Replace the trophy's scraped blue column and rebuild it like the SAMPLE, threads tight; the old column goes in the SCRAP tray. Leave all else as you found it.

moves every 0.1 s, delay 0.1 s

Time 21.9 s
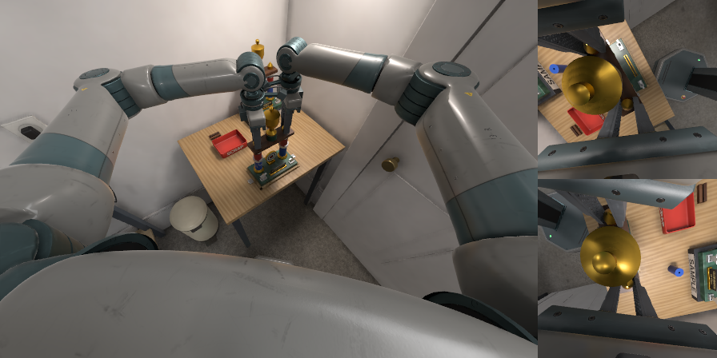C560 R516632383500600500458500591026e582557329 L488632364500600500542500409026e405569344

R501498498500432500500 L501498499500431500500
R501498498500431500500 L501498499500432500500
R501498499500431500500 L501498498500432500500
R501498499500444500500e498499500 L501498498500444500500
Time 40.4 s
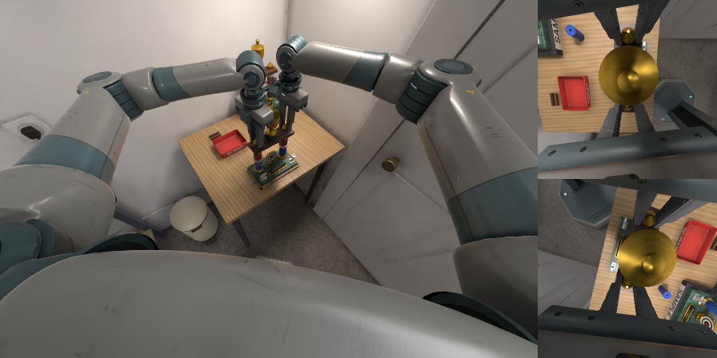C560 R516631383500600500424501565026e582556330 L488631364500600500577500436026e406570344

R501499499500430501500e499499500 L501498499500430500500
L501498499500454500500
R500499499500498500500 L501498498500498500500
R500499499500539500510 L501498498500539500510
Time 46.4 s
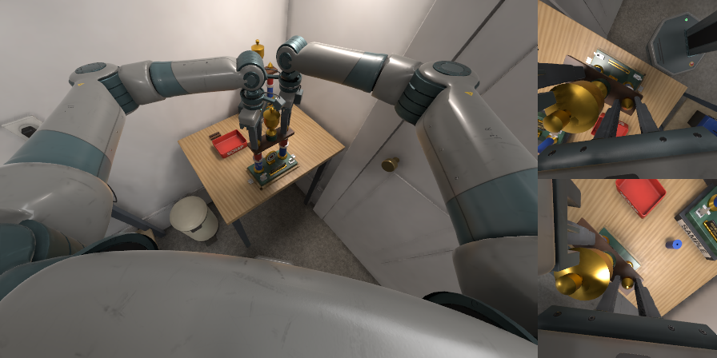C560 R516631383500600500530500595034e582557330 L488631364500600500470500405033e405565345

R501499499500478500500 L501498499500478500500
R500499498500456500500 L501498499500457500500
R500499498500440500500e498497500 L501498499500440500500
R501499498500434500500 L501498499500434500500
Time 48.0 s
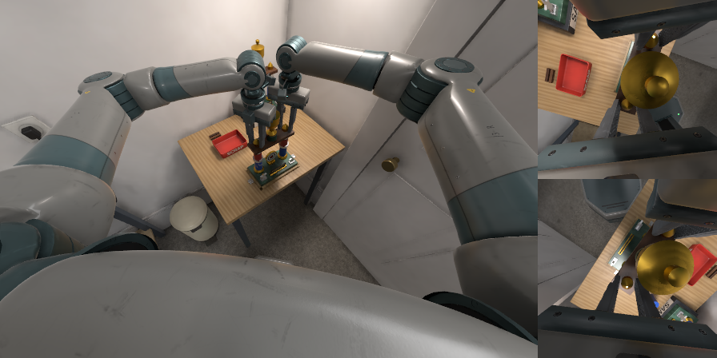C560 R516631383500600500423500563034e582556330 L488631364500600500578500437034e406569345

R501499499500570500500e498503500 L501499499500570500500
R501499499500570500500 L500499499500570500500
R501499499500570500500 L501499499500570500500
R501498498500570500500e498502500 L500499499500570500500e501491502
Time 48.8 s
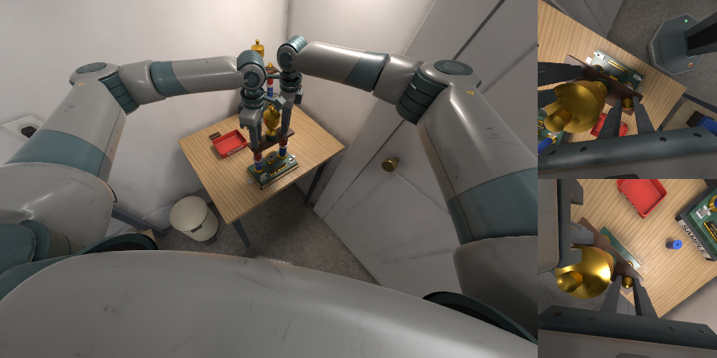C560 R516631383500600499515501599026e582557330 L488631364500600500485500401025e406566345

R500499499500433500500e497500500 L500499499501433500500
R500498498500432500500 L500498499500432500500
R500498498500432501500 L501498499500432500500
R500498498500432501500e499499500 L501498499500432500500
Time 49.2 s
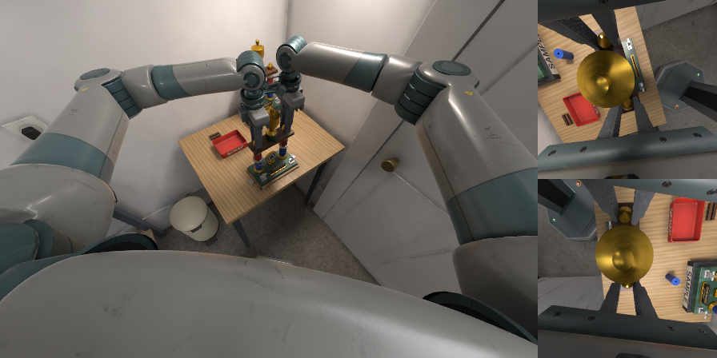C560 R516631383501600499449501586026e582557330 L488631364500600500551500414025e406568345

R500497498500432501500 L501498498500432500500e503506500
R501497498500431501500 L501497498500432500500
R501497498500443500500 L501497499500443500500
R500498499500465500500 L500498499500465500500
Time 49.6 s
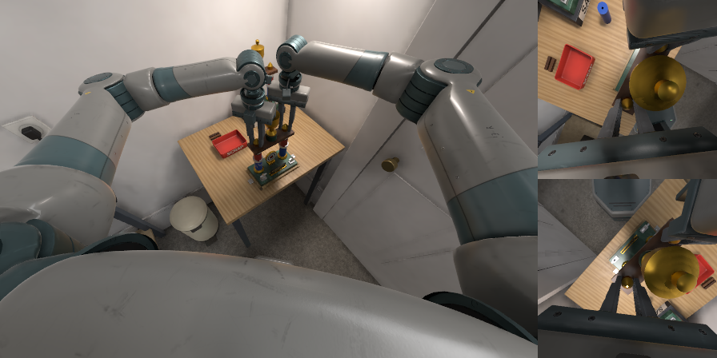C560 R516631383500600499403500523026e582556330 L488631364500600500597500476025e406570344

hold
L500499498501496500500
L501498498
R501498498
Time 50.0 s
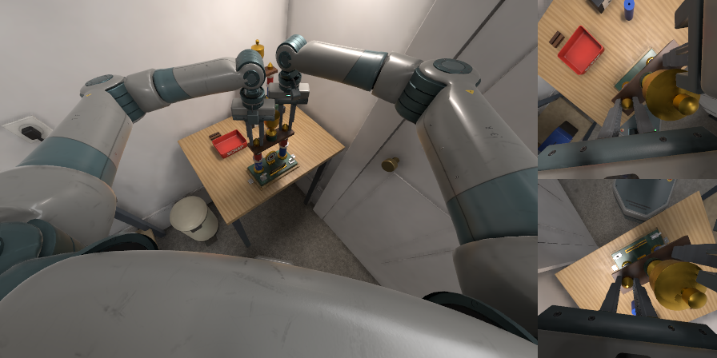C560 R516631383501600499400501503026e581556330 L488631364500600500600500498025e406571344

hold
hold
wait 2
R501493499 L501493499
R502487498 L499488499
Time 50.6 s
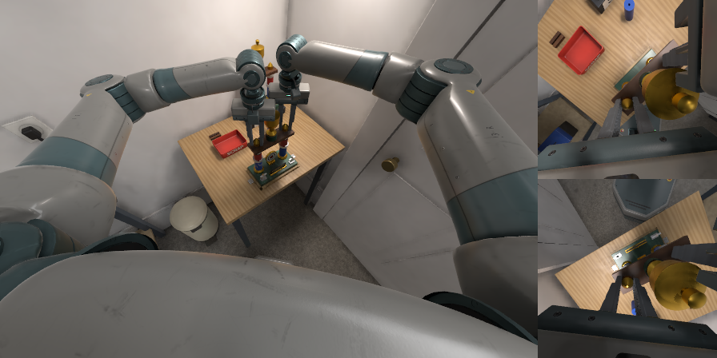C560 R516630383500600500400500503026e582556330 L488631364500600500600500497025e406571344

R509482497500503501500e506489500 L492483498500503500500
R519483496500507500500 L481483496500507500500
R534490494500514500500 L464488494500514500500
R545501492500520500500 L452498493500520500500
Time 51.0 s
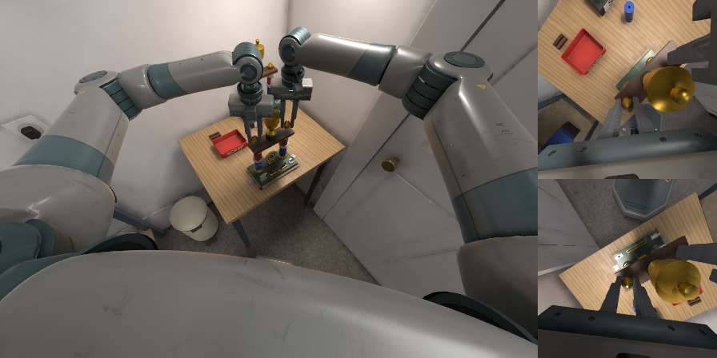C560 R518626383500600500400500506026e584552329 L486626364500600500600500494025e404569344

R545521492500525500500 L451516493499525501500e456502478
R537539493500527500500 L460534493499528501500e465510479
R526554495500527500500 L474550495500528501500e478518483
R519561496500526500500 L485561497500527500500
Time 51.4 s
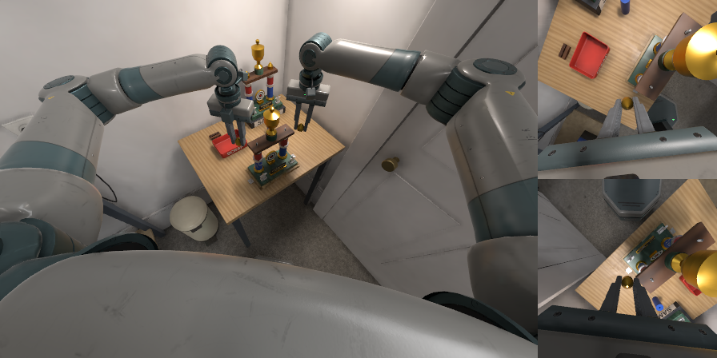C560 R533633381500600500407500536026e598558325 L469632362500600500593500464025e388571336

R516564497500526500500 L492565498500526500500
R515564497500526500500 L495566499500525500500
R515564496501526500500e499538493 L496566498501525500500
R514563496501525500500e497535493 L497566498501525500500
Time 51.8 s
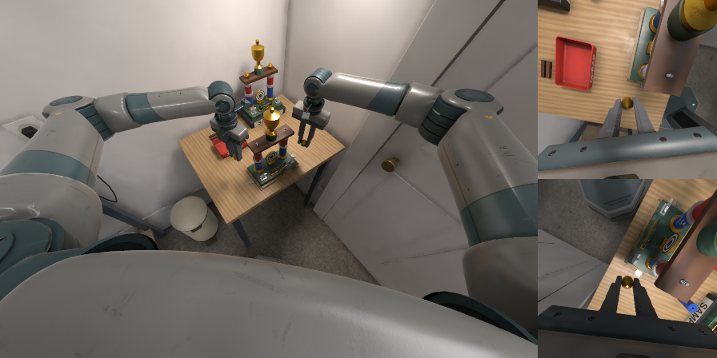C560 R538653380500600499420500559026e599568323 L466652361500600499580500441025e386578333

R513561497501522500500 L497563498501522500500
R510556497500518500500 L497558498501518500500
R507545498500511500500 L498546499501511500500
R503532498 L499533499e507513498
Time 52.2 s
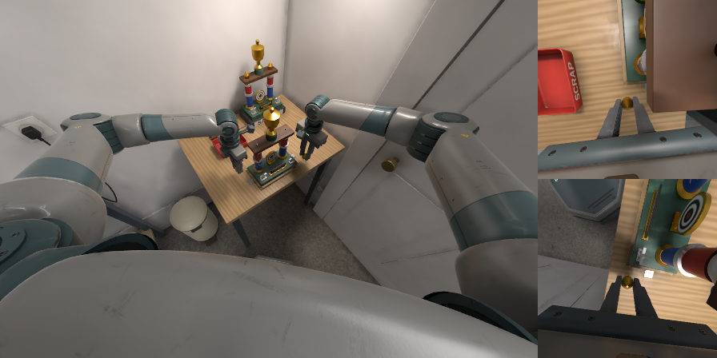C560 R542674380500600499439500579026e598580320 L465674361500600500562500421025e388588330

R501517499 L500517499
R501507498501500500521 L500507499500501500521
L501500499500500500500
hold
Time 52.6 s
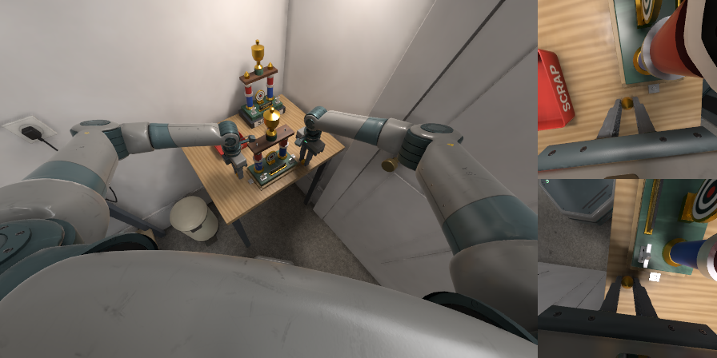C560 R543683380500600499442500582035e596585319 L464683361500600500558500418040e389591329

hold
hold
R500499499 L500499499
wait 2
R500484499
R500467499
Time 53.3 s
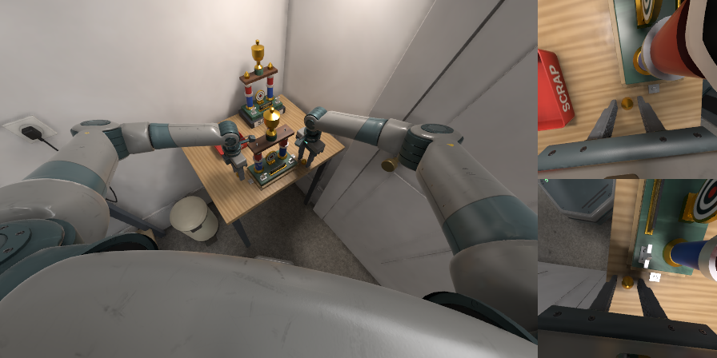C560 R543683379500600500442500581047e596585319 L464683361500600500558500419046e389591330

R498448499498500503500
R496437498495500507533
R493431497492500510500e511469504
R492428497491500512500e509470504
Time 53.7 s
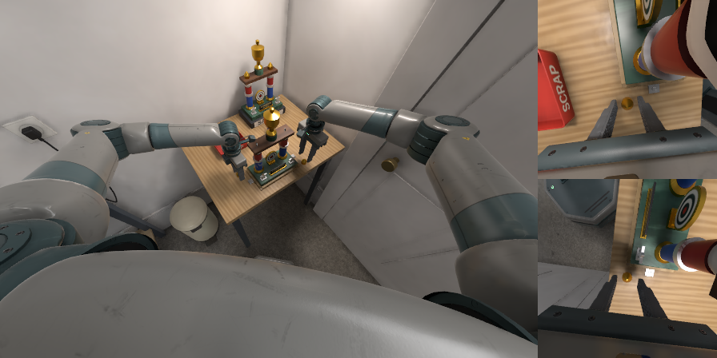C560 R542666379495600497442500582068e602576320 L464683361500600500558500419046e389591330

R490427497490500514500e507470504
R489428497489500514500
R483431498489500515500
R474437500489500516500
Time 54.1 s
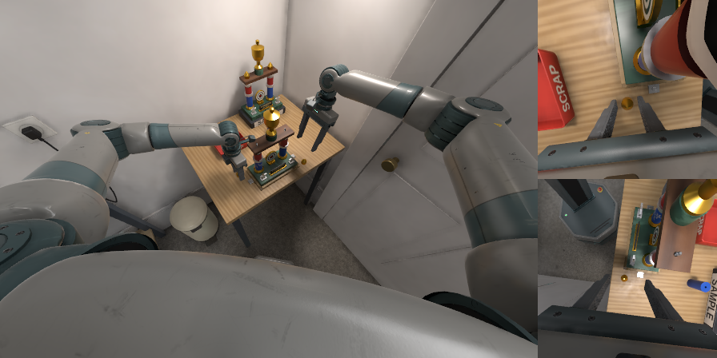C560 R539645379482598487442500582080e604568321 L464683361500600500558500419046e389591330

R457453503489500516500
R444471505489500515500
R438489503490500513500e446509517
R443500499493500510500e453511513
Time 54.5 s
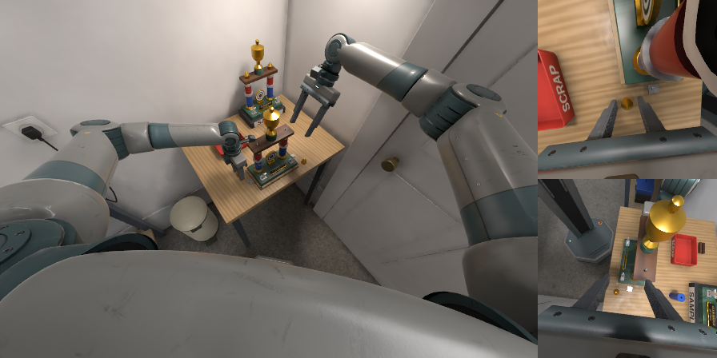C560 R524627381463589474442500582080e591566326 L464683361500600500558500419046e389591330

R456509492496500506500e469511507
R467514486
R475518482
R477518482
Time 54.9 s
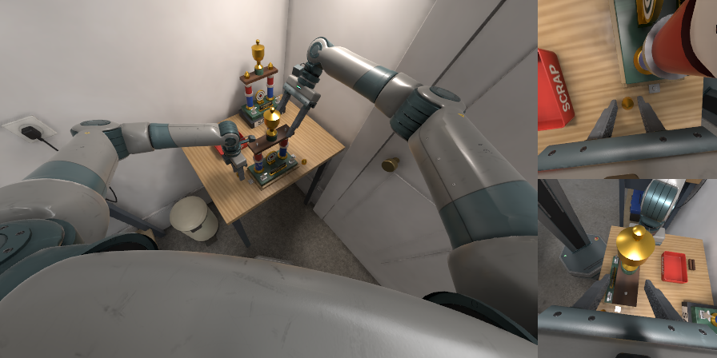C560 R510629379457585469442501581080e585569327 L465683361500600500558500419046e390591329

R480516484
R482514486
R489509490
hold
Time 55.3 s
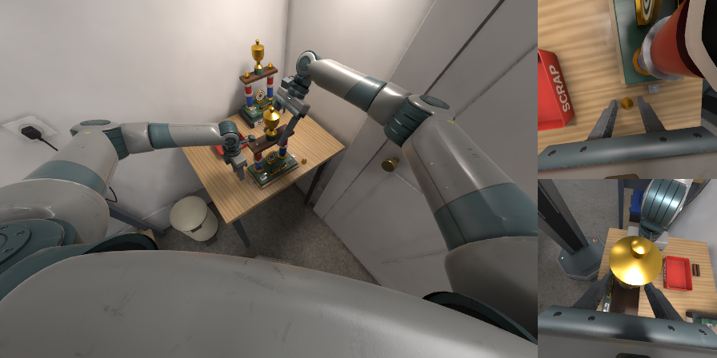C560 R502636373457585469442501582080e583574327 L464683361500600500558500419046e389591329

hold
hold
hold
R501499499500500500467
hold
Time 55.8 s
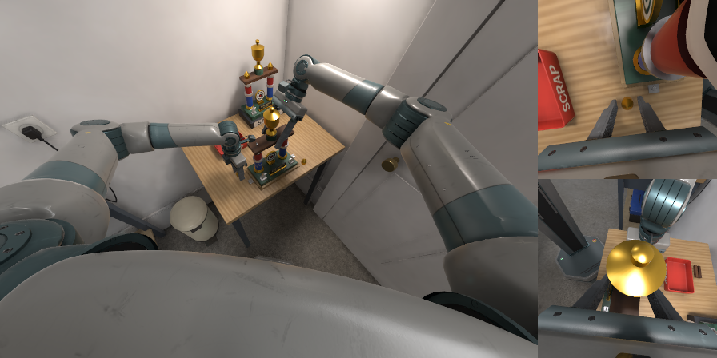C560 R501636373457585469442500582080e583574327 L464683361500600500558500419046e389591330

hold
R501499498
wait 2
R501494498
R501488498
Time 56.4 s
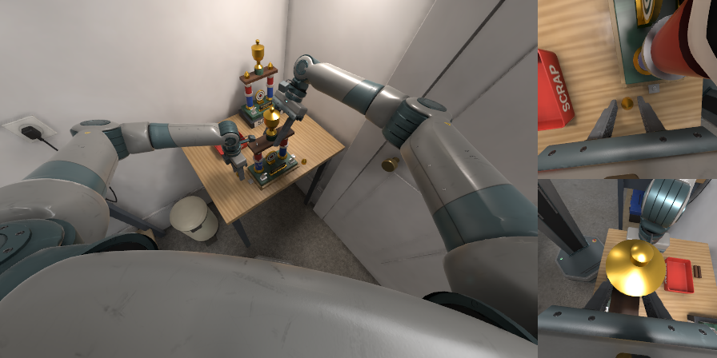C560 R501636373457585469442500582057e583574327 L464683361500600500558500419046e389591329

R500478499
R501471499 L501496499
R506469503500504501500 L501483498
R513471507500508501500e513484500 L501468499
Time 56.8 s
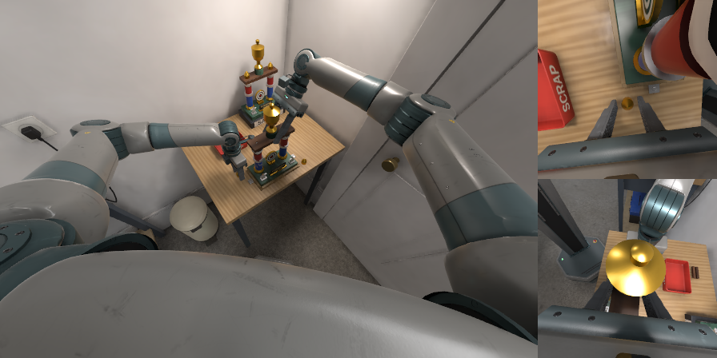C560 R501631373457585469442501582057e584571327 L464683361500600500558500419046e389591329

R524476515500514501500 L504452499
R532480521500519500500 L509443500500500500519
R538484525500523500500 L513438500
R539486526500524500500 L515436500
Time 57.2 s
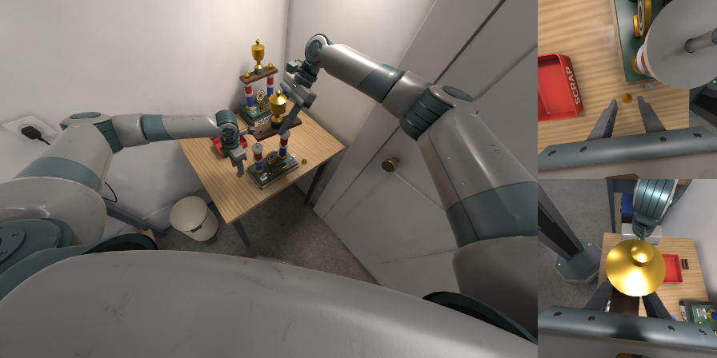C560 R507623377453585475454500589057e591567326 L465669361500600500558500419055e388585331

R540488526500524500500 L515436500e509470515
R539493526500523500500 L515436500e512469516
R536503524500523500500 L517439500e514470516
R531514521501524500500 L522444501
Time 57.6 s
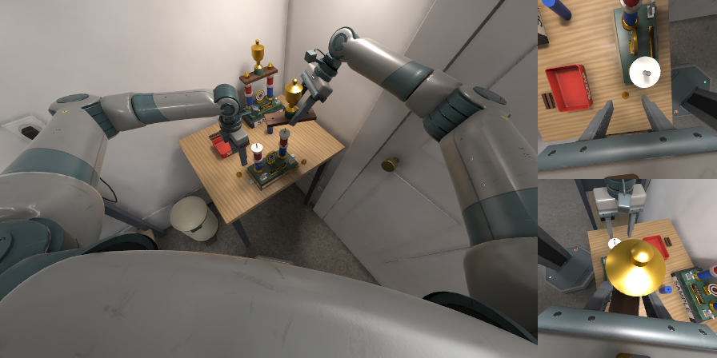C560 R520620387448585489481501598057e602565322 L470648362500600500558500419065e389575335

R525527517501524500500 L533458502
R520535513501524500500e518518487 L542474504
R517541511500524500500e514520488 L541493503
R516542511500524500500e511520489 L532507503
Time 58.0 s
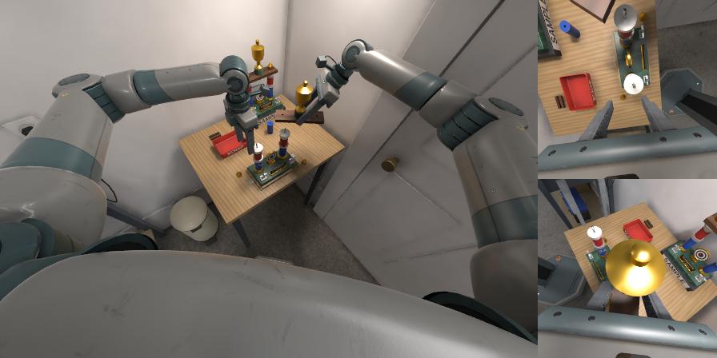C560 R529627394448585504509500600057e610569318 L480633363500600500558500419065e398568342

R515543511500524500500e509521489 L518520501
R515543511501524500500e507521490 L508526500
R515543510501524500500e505521491 L502520499
R516543510501523500500e502521492 L499511499501500500460
